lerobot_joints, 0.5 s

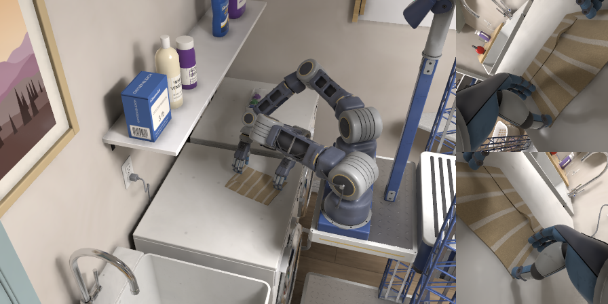R joints 59 85 47 90 -29 35 -94, 650 -250 26, 0 0 -100, 21 98 0, 53, tips 13 6 105, 18 72 106, 3 72 105, -11 72 102. L joints -26 90 54 92 93 -91 7, 471 -198 26, 0 0 -100, -34 -94 0, 53, tips 13 -7 104, 18 -72 105, 3 -72 105, -11 -72 102. Torso joints 735. Camera 259 1223 1377, 23 -73 -64, -96 -29 -1
{"right_j1.pos": 58.6, "right_j2.pos": 85.3, "right_j3.pos": 46.9, "right_j4.pos": 89.9, "right_j5.pos": -28.6, "right_j6.pos": 34.8, "right_j7.pos": -94.3, "right_grip.pos": 66, "right_thumb_x.pos": 12.8, "right_thumb_y.pos": 6.4, "right_thumb_z.pos": 104.8, "right_index_x.pos": 17.7, "right_index_y.pos": 71.8, "right_index_z.pos": 105.6, "right_middle_x.pos": 3.4, "right_middle_y.pos": 72.3, "right_middle_z.pos": 105.4, "right_ring_x.pos": -10.5, "right_ring_y.pos": 72.2, "right_ring_z.pos": 102.4, "left_j1.pos": -25.6, "left_j2.pos": 90.1, "left_j3.pos": 54.2, "left_j4.pos": 92.2, "left_j5.pos": 93.3, "left_j6.pos": -91.1, "left_j7.pos": 6.6, "left_grip.pos": 65, "left_thumb_x.pos": 12.6, "left_thumb_y.pos": -6.8, "left_thumb_z.pos": 104.2, "left_index_x.pos": 17.8, "left_index_y.pos": -72.0, "left_index_z.pos": 105.2, "left_middle_x.pos": 3.0, "left_middle_y.pos": -72.3, "left_middle_z.pos": 105.1, "left_ring_x.pos": -10.8, "left_ring_y.pos": -72.0, "left_ring_z.pos": 101.8, "t1.pos": 735.3}

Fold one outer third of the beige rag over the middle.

{"right_j1.pos": 58.1, "right_j2.pos": 86.8, "right_j3.pos": 46.3, "right_j4.pos": 88.6, "right_j5.pos": -29.0, "right_j6.pos": 34.3, "right_j7.pos": -94.8, "right_grip.pos": 65, "right_thumb_x.pos": 12.8, "right_thumb_y.pos": 6.4, "right_thumb_z.pos": 104.9, "right_index_x.pos": 17.7, "right_index_y.pos": 71.6, "right_index_z.pos": 105.6, "right_middle_x.pos": 3.4, "right_middle_y.pos": 72.4, "right_middle_z.pos": 105.4, "right_ring_x.pos": -10.5, "right_ring_y.pos": 72.4, "right_ring_z.pos": 102.4, "left_j1.pos": -25.8, "left_j2.pos": 91.3, "left_j3.pos": 53.2, "left_j4.pos": 91.3, "left_j5.pos": 92.0, "left_j6.pos": -89.7, "left_j7.pos": 6.8, "left_grip.pos": 66, "left_thumb_x.pos": 12.7, "left_thumb_y.pos": -6.3, "left_thumb_z.pos": 104.0, "left_index_x.pos": 17.7, "left_index_y.pos": -71.8, "left_index_z.pos": 105.0, "left_middle_x.pos": 3.1, "left_middle_y.pos": -72.4, "left_middle_z.pos": 105.0, "left_ring_x.pos": -10.8, "left_ring_y.pos": -72.2, "left_ring_z.pos": 101.8, "t1.pos": 734.9}
